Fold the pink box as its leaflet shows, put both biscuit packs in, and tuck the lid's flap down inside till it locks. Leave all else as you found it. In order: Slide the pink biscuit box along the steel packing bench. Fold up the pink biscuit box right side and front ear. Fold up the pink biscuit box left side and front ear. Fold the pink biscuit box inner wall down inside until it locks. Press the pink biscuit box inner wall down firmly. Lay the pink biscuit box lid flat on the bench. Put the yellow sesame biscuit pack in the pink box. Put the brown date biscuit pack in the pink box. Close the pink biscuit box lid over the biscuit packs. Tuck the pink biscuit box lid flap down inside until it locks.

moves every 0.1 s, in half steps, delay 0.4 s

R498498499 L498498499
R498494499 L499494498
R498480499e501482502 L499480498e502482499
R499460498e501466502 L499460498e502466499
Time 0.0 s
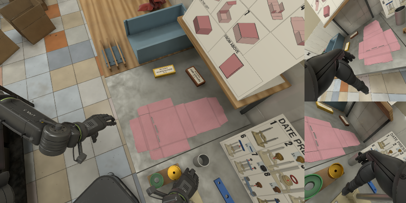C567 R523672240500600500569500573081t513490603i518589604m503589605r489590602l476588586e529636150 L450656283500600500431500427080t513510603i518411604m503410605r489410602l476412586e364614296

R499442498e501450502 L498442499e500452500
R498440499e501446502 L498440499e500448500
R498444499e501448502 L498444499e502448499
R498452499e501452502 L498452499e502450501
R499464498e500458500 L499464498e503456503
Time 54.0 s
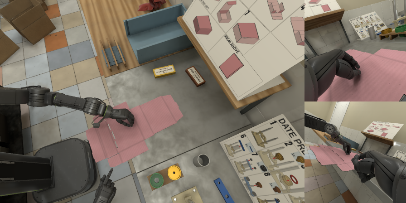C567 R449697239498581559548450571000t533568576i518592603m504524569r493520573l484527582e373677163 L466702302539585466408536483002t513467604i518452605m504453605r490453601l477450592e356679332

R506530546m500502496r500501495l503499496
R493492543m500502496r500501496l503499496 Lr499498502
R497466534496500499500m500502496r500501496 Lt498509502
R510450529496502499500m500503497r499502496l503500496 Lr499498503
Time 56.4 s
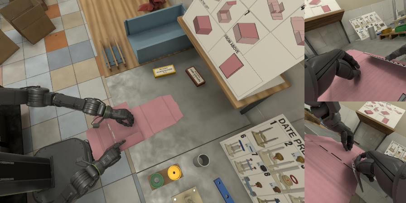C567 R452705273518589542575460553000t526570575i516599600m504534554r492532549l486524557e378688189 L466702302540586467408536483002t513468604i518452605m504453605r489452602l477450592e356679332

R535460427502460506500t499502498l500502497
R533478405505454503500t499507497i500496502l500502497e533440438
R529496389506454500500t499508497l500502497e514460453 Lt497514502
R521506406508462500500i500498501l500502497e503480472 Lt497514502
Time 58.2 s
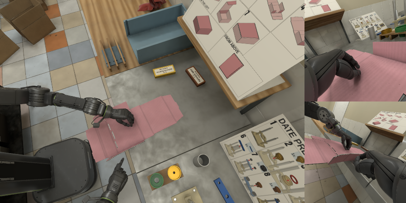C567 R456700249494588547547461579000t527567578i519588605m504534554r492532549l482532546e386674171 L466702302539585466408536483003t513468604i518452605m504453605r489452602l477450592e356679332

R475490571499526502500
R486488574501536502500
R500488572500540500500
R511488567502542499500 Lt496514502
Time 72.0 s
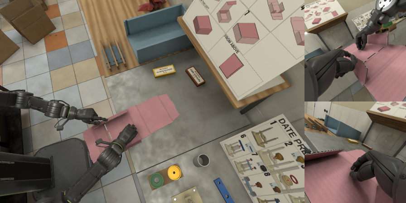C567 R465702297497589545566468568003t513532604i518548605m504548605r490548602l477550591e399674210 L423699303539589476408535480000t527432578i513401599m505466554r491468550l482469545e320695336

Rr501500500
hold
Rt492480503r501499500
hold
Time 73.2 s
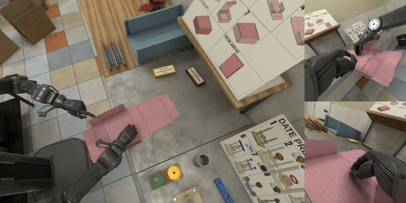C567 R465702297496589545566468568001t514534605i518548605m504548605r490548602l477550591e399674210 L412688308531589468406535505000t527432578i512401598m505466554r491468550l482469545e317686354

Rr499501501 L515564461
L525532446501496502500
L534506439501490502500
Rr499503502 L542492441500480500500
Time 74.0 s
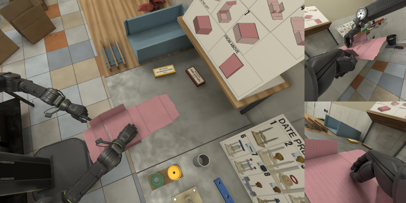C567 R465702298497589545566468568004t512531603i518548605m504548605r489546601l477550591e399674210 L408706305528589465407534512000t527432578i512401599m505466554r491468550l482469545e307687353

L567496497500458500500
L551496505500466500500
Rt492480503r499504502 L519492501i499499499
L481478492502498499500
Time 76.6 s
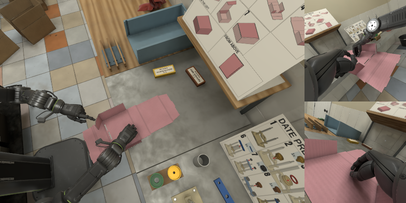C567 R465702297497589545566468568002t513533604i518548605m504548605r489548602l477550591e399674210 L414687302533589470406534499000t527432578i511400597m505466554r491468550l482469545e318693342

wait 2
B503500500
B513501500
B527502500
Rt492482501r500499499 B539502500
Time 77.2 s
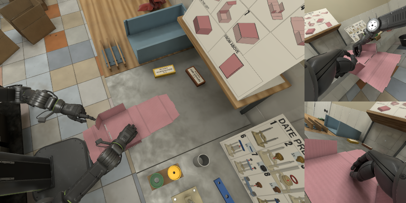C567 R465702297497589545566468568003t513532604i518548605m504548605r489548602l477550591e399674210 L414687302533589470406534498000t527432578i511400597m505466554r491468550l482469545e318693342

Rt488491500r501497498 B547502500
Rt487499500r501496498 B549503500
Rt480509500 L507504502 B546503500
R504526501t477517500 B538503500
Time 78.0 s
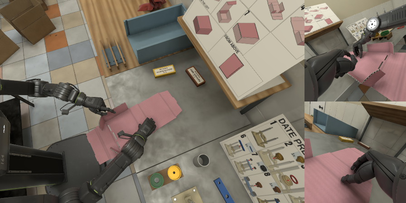C567 R489702306494589544567471568024t526511606i518548605m504548605r490549602l477550591e422673218 L439687312533590470406534499000t527432578i511400597m505466554r491468550l482469545e341693351

Rt484515495r500496500
Rt486513495
Rt488512495r501493499
Rt489512495r501492498
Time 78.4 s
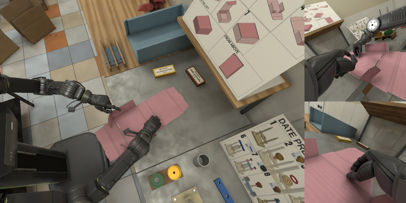C567 R493702308495589545566469568009t517526606i518548605m504548605r489552603l477550591e428674221 L443687313533589470406534499000t527432578i511400597m505466554r491468550l482469545e347693353

Rt489512494r501491498
Rr501490498
Rt490513494r501489497
Rr501488497
Rr502487496
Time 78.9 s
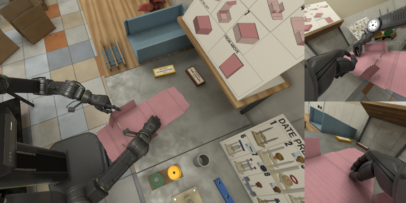C567 R493702308497589545566468568006t513529605i518548605m504548605r489553603l477550591e427674221 L443687313533589470406534499000t527432578i511400597m505466554r491468550l482469545e347693353

Rt492514495
R502492499500500500500r502486496 L507500502504508501500t493531523i506533509m500497530r500499529l501501522
R502476499r501487495 L515496509510520499500t488551527m499469551r497466552l498482543
R495466497500498500500t494513495r501488496 L522492515516532500500t491548522i505528506r497468547l494466543
R480466493501494502500t504496502r499502501 L524488519518538499500t491533508m499469524r498469524l493462526
R462474487501488502500t506492503r499508503 L524486519520540499500t494517502m500486505r500487504l498478506
R453486486501484502500t506492503r499509503 L524488521520540497500m500495501r500492502l500491500
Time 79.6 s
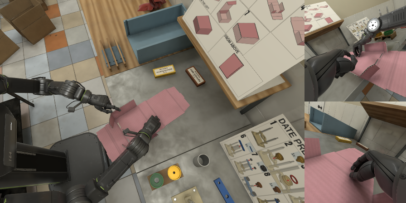C567 R493702308497589545566468568004t510531605i518548605m504548605r490549603l477550591e427674221 L443687313533590470406534499000t526436582i512405599m505468559r492470554l482470549e347693354

R448494483501482502500t505495502 L526488520520540499500t498504500l501495500
R446498483499480502500 L526488522520540499500r500496501
R455498485499484502500 L526488520520542499500
L526488520520542499500
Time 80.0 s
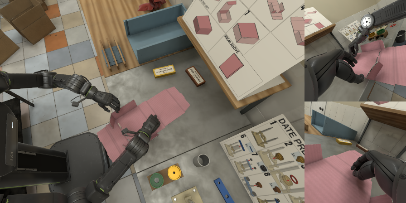C567 R491697308496589545564468570000t508536603i518548605m503548606r490542601l477550591e428674218 L447686316527592473408533521038t515484604i517433605m504435605r489438601l476436592e354686362

R486500495 L525488518518540499500
L525488518518540499500
L525492518518538499500
R498498499 L525496516518538497500
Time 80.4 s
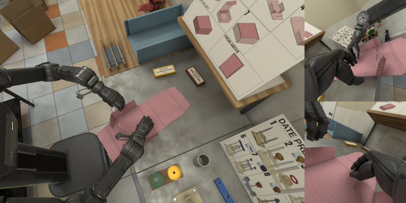C567 R483697305491590544557469576004t512531605i518548605m504548605r490548602l477550591e426675212 L452684320522595479416530546043t513488605i517433605m504433606r489433602l477431592e361679369

L521506511516532498500e537464507
L517520508514526498500e526472506
L512536505510516499500e515486502
L508550500506510498500
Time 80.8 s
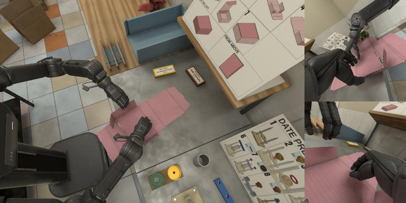C567 R482697305489590543556469577004t513531605i518548605m504548605r490548602l477550591e426676212 L457683324518597485432523570043t513488605i517433605m504433606r489432602l477431592e370671371

L505562495
L504568493
L502558493
L501536496500500500500
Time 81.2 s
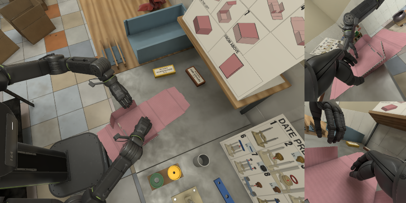C567 R481697304489590543556469577004t513531605i518548605m504548605r490548602l477550591e426676212 L460686325517598490443518580043t513488605i517433605m504433606r489432602l477431592e373667371

hold
hold
hold
hold
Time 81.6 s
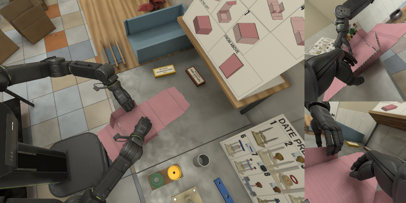C567 R481697304489590543556469577004t513531605i518548605m504548605r490548602l477550591e426676212 L461696325517598490445517581043t513488605i517433605m504433606r489432602l477431592e373671369

hold
L496498499
L493496498
hold
L495496497
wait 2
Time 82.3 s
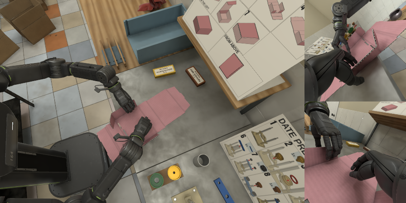C567 R481697304489590543556469577004t513531605i518548605m504548605r490548602l477550591e426676212 L461698324517598490445517581043t513488605i517433605m504433606r489432602l477431592e372671369

Lt500497500i500502500m500503500r500503500l500501500
Lt500494500i500505500m500505500r500505500l500504500
Lm500505500r500505500
Lt500495500i500505500m500505500r500505500l500504500
Lt500496500i500505500m500506500r500506500l500504500
Lt500496500i500505500m500506500r500506500l500504500
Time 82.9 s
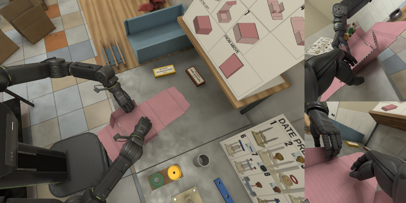C567 R481697304489590543556469577004t513531605i518548605m504548605r490548602l477550591e426676212 L460698324517598490445517581042t513488605i517433605m504433606r489433602l477431592e372671369

Lt500496500i500505500m500506500r500506500l500504500
Lt500496500i500505500m500506500r500506500l500504500
Lt500495500i500505500m500506500r500506500l500504500
Lt500495500i500505500m500506500r500506500l500505500
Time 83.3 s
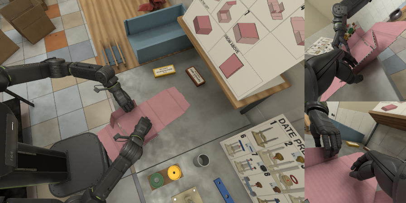C567 R481697304489590543556469577004t513531605i518548605m504548605r490548602l477550591e426676212 L460698324517598490445517581030t513482605i517439605m504440606r489439602l477436592e372671369

Lt500495500i500505500m500506500r500506500l500505500
Lt500495500i500505500m500506500r500506500l500506500
Lt500495500i500505500m500506500r500506500l500506500
Lt500495500i500505500m500506499r500506499l500506500
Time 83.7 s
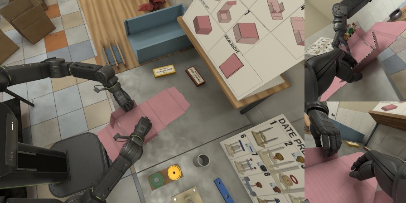C567 R481697304489590543556469577004t513531605i518548605m504548605r490548602l477550591e426676212 L460698324517598490445517581018t513477605i517445605m504447606r489447603l477441592e372671369

Lt500495500i500506500l500506500
Li500506500m500501500l500506500
Lt501488496i500506498m500504498r500504500l500508500
Lt503475488i499511494m500508496
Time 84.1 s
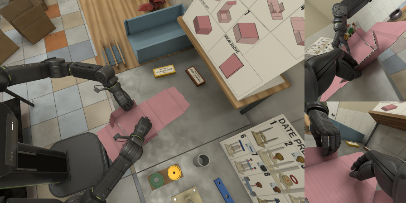C567 R481697304489590543556469577004t513531605i518548605m504548605r490548602l477550591e426676212 L460698324517598490445517581006t513472605i517451605m504454606r489454603l477448592e372671369

Lt505465479i499517490m501511493r501505498
Lr502507497
R498500499 L498498501i500518491m502512494r502507497l501502499
Li499520490r501504498
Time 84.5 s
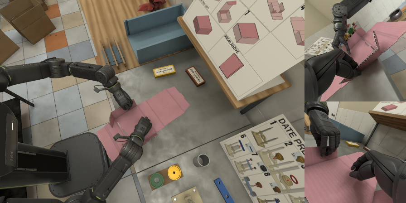C567 R481697304489590543556469577004t513531605i518548605m504548605r490548602l477550591e426676212 L460698324517598490445517581001t513469605i517456606m503456606r489457602l476455592e372671369

Lt503469482
Li499521489
R498500501
L500498500
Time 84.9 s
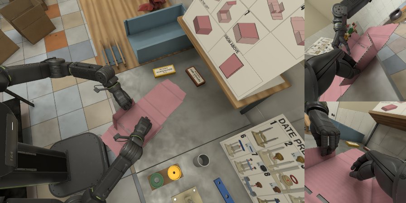C567 R481697304489590543556469577004t513531605i518548605m504548605r490548602l477550591e426676212 L460698324517598490445517581000t514465604i517455605m503458605r490461602l476459592e372671369

L502498501500502500500t501468481r500501499
L510498508500506500500
L518498512500508500500
R498500499 L523498517500510500500
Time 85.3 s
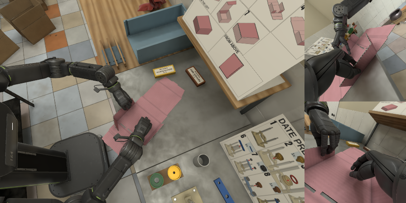C567 R481697304489590543556469577004t513531605i518548605m504548605r490548602l477550591e426676211 L460698324517598490445517581000t515466604i518455605m502459605r490462601l477461591e372671369

L523498517500510500500
L523498517502512499500
L523500517502512499500
R498500499 L524500519502512499500t500469482r501501500
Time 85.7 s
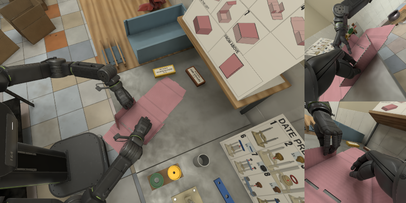C567 R481697305489590543556469577004t513531605i518548605m504548605r490548602l477550591e426676212 L463698326516598490447518583000t515466604i518455605m502459605r490461601l477461591e374671368

R498500499502498499500 L524500519500510500500
L523500517500510500500
L525500516500510500500
R500500500 L525500516500512500500m503511493
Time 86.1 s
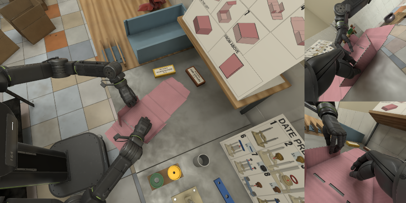C567 R481697304489590543556469577004t513531605i518548605m504548605r490548602l477550591e425676212 L467698329516598489453517587000t515466604i518455605m502459605r490461601l477461591e378669367

L523500517500512500500e536470486
L516500512e527474491
R498500499
Lt499469481m501510494
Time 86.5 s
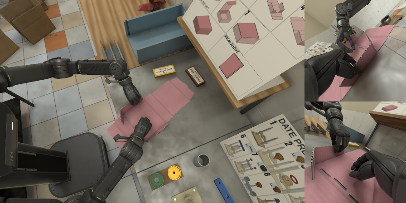C567 R481697304489589544555469577004t513531605i518548605m504548605r490548602l477550591e425676211 L471698331515598488459518589000t515466604i518455605m502459605r490461601l477461591e383666364

R498500499500502500500
R501500502500504500500
R505500505500508500500 Lm499509495
R509500512500516500500
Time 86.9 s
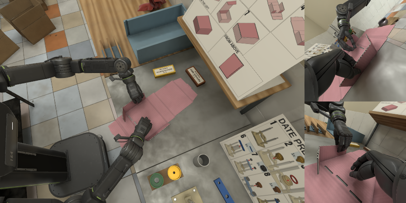C567 R481698304489589544555469577004t513531605i518548605m504548605r490548602l477550591e425676212 L474698333514598487463518591000t515466604i518455605m503459605r490461601l477461591e388662363

R516500514500524500500
R519500518500528500500
R521500517500528500500
R514498513500520500500
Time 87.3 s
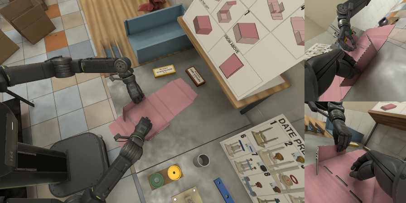C567 R482698305490589544557469576004t513531605i518548605m504548605r490548602l477550591e425676212 L474698333514598487463518591000t515466604i518455605m506458605r490461601l477461591e388662363

R508498506
hold
Lt498469482
hold
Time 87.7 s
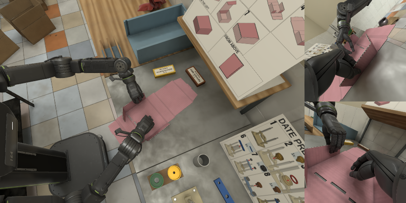C567 R486698308496589545568469566004t513531605i518548605m504548605r490548602l477550591e424677215 L474698334514598487463518591000t515466604i518455605m506458605r490461601l477461591e388662363

hold
R499500498 L499502496497514497500
R503502495500498500500 L500502494493528496500e530476482
L501502489488540493500
R503502495 L503502489488540493500r500502499e550456468
L502502491492530494500
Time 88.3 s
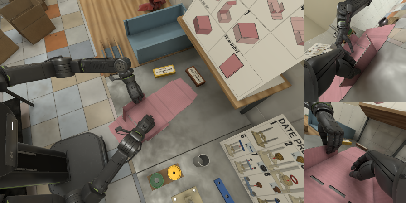C567 R486698308498589545570469564004t513531605i518548605m504548605r490548602l477550591e424678216 L474698334514598487463518591000t515466604i518455605m506458605r490461601l477461591e388662363

hold
hold
hold
Lt497470482i498522488m498508496
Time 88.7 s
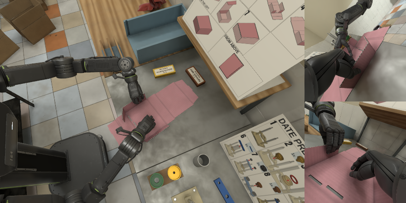C567 R487698308497589545570469565004t513531605i518548605m504548605r490548602l477550591e424677216 L474698332515597479480524595000t515465604i518455606m506459605r491462601l477461591e393658360

hold
R501504502500494500500 Lt497484493i499512495m500504498
R506512509500486500500 Lt501500500i500501500m503500500
R512522513499480498500 L498500499t500501500i500499500m503498500r500499500l500499500
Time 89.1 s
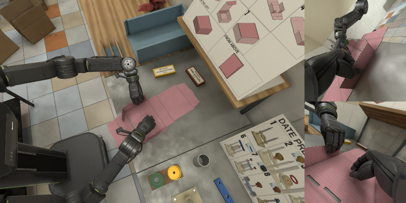C567 R487699308497589545570469565004t513531605i518548605m504548605r490548602l477550591e424677216 L475698332515596476487526596000t515465604i518454606m505459605r490463600l477461591e395655358

R515526517500476500500 Lt500502500i500499500m502498500r500498500l500498500e506490500
R511522512500480500500 L497498497i500498500m501497500r500497500l500497500
R506512507 Lt499502500i500497500m501497500r500496500l499496500
Rt498498500 L498496499501498502500t498508500i500490500m500492501r499485502l499489501e503490503
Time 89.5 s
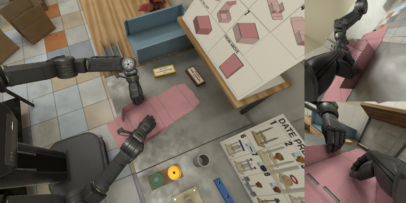C567 R488700308495589545567469568004t513531605i518548605m504548605r490548602l477550591e425677217 L475698332515596476487526596000t516467604i517453606m505458605r490463600l477461591e395655358

Rt498497500r499503501 L498498501503496503500t497516500i500487500m501485501r500483502l499483501e500488508
R501512502500500500500 L501498502508490506500t498520500i500488500m500481501r500481501l499479501e493488514
Rt497497500r499504502 L501496502515480509500t499514500i500488499m499488500r500483500
L501496502521472511500m499491499l500489500
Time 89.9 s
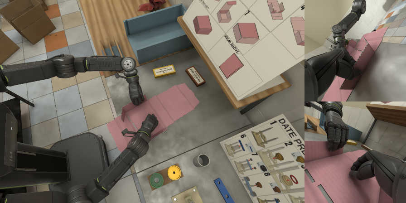C567 R489702310491589545559469574002t514533604i518548605m504548605r490546601l477550591e428674221 L475698331515596477487525596004t515470604i518451606m506455605r490460600l477457591e395654359

Rt497496501r499505502 L501496502526468514500m498495499r499493500l501494499
Rt496496501r499506503 L501496502526466514500i500498500
L501496502526466514500m498498500
Rr499507503 L501496502526466514500l501499500
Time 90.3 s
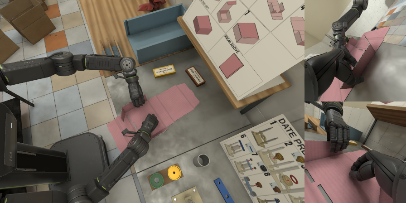C567 R490702310491589545559468575003t514532604i518548605m504548605r490546601l477550591e428674221 L475697332512598483479519596038t513488604i518436606m506437606r490437602l475436592e394653361

Rt495496501 L501496504527468516500
Rr499507503 L503496503527468516500
Rt495495502r499507503 L503496503527468516500
Rr499507503 L502496501526468514500
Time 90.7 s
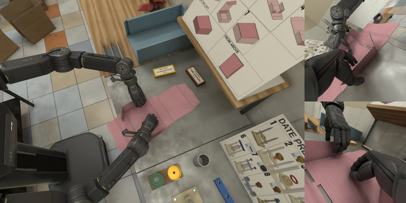C567 R490702310491589545559468574003t514532604i518548605m504548605r490546601l477550591e428674221 L474697333505600503458500591043t513489604i518433605m503433605r489433602l476431592e392650366

Rt494495501 L503496503526468514500
Rt494494501 L504498499524470512500
Rr500502501 L507502494520476511500t499499500
Rt493494501r500501501 L510508485514484507500
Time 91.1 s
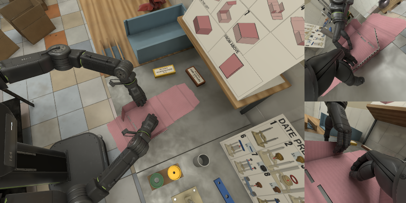C567 R490702310491589545559468574003t514532604i518548605m504548605r489549602l477550591e428674221 L474696334495599516444484581043t513489604i518433605m503433605r489433602l477431592e394647365

L515514479507492504500
Rt493493501r500500501 L514518476
Rt492493501r500499500 L513522478
L510522483
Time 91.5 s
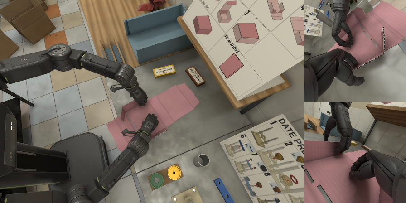C567 R490702310491589545559468574003t514532604i518548605m504548605r489552603l477550591e428674221 L475696334484595527434469568043t513489604i518433605m503433605r489433602l477431592e397644362

Rr500499499 L506526490
Rt492493500r500498499 L503522495e504502491
Rt492493500 Lt501499500
R500512500r500498499
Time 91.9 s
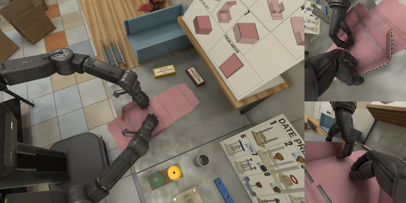C567 R490702310491589545559468574003t514532605i518548605m504548605r489551604l477550591e428674221 L477699330482594529432467566043t512488604i518433605m503433605r489433602l477431592e400644357

Rt492492501r500497499 Li501495501
Li501494501
Rr501497499 Li501493501m500498500
R501508498t492488501i500504500m500504500r501501499l500504500
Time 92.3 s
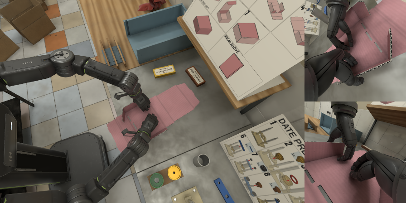C567 R489702311491589545559468574003t513532604i518548605m504548605r489550603l477550591e428674222 L478701329483594528432468566041t512489604i517437604m503434605r489433602l477431592e401644355

R501492496t492481501i500509500m500509500r501504499l500508500 L497516503i501492501
R502470493t492473500i500514500m500512500r500510500l500511501 L499520502i501491502
R503446487t494465498i500517500m500516500r500514501l500516500 L497520503i501490502m500498501
R497426482t498471496i500513500m500514500l500512500 Li501488502
R481416474t505496500m500509500r500511500l500509499 Li501486501
R462416467499502498500t507509501r500507500 Li501485501
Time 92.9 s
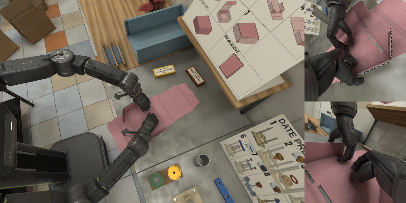C567 R490701310491589545559469575014t510526604i518553605m503553605r490551601l477555592e428674221 L478701329484595528432469566041t513489604i518437604m503433605r489433602l477431592e401644356

R444432459499506496500t506513502 Li501484501m500497501
R434454455497514490500l500501500 Lt500499501i501483501
R431486452496522485500t501504500r500501500 Li501481501
R431510452496530478500 Li501480500
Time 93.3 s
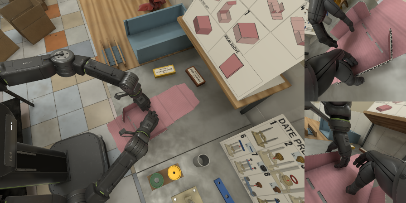C567 R487688306492589544559468574054t510502604i518568605m503568605r490567602l477570592e430671215 L478701329484595528432469567040t513489604i518439605m503434605r489433602l477431592e401644356

R432526454496534476500 Li501480500
R434530455495536474500 Li501479500m501497501
R434530455495536474500 Lt499499499i501478499
R436532455495536474500 Li501477499
